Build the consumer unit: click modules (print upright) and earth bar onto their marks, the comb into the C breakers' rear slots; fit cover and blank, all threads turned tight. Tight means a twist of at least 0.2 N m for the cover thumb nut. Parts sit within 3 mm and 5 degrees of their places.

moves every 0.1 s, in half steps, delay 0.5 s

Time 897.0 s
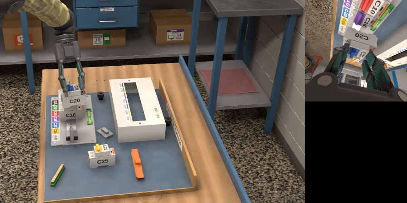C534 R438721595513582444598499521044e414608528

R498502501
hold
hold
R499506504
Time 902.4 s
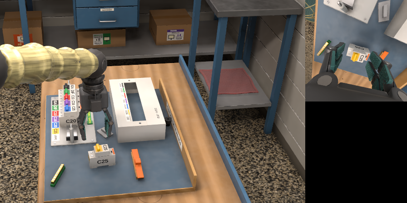C534 R466732546501600497596500526066e416625453

hold
hold
hold
R499506502
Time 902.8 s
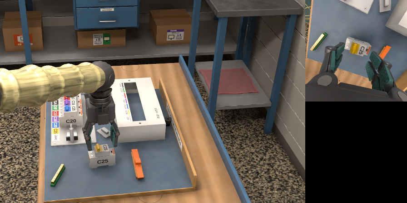C534 R468733543500600500596500527066e415630446

R499512502500502500500
R501522504
R501530504
R501530502
R500524500
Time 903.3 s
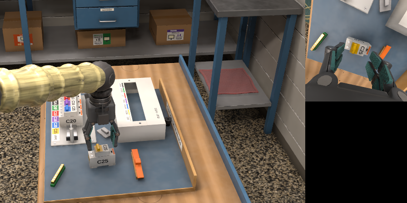C534 R468733544500600500596500527066e415630446

R498516499
R499510502
R499504502
hold
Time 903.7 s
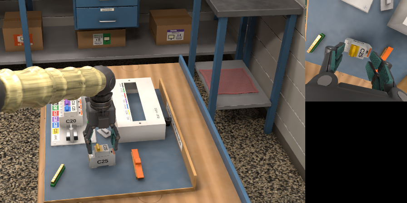C534 R468738544500600500597500526066e417631448

R500498500500500500468
hold
hold
hold
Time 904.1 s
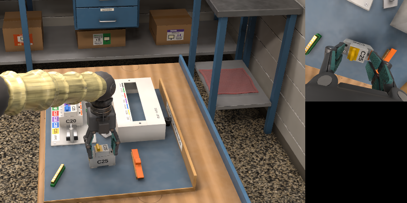C534 R468742544500600500597500526066e418632449

hold
hold
R498490501
R497476503e494496492
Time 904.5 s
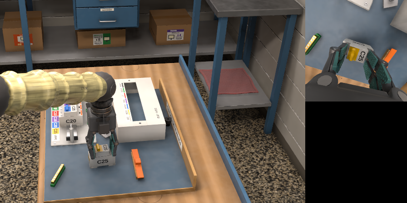C534 R469742544500600500597500526045e418632449

R487454515501502498500e491486495
R476436530
R460424555500504500500
R446424574e490452541
R437440583500504500500e494454553
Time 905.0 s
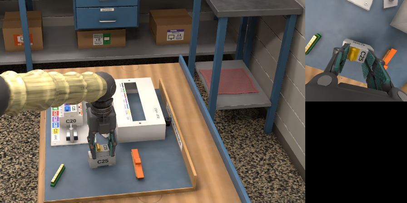C534 R468740544500600500597500526044e417631448

R434458587500506500500e498456562
R433480588500506500500e503464572
R433500588501506502500e506472577
R441526576501506502500e513484575
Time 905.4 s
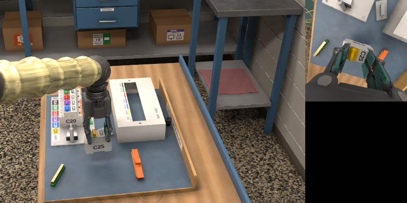C534 R462726553501600500597500524044e415623453

R454544561502504501500e518496566
R471558541e520508552
R482562524e519516539
R491548510e516514524
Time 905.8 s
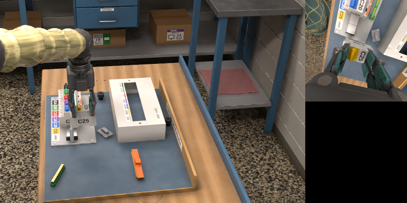C534 R447719572501600499598499520044e415614469

R498528501e510510509
Re504506501
R500502500
hold
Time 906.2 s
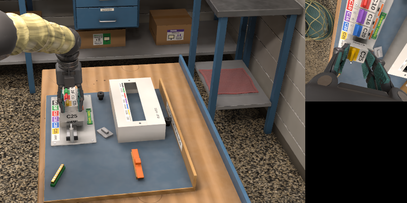C534 R439729584500600500599500517044e419615482

hold
R499504504500502500500
R498510508
R498514508
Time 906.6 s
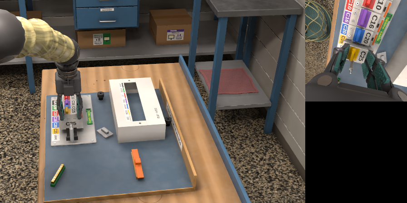C534 R438735585500600500599500517044e420616483

R498514506
R499512502
R499512502
R499516502
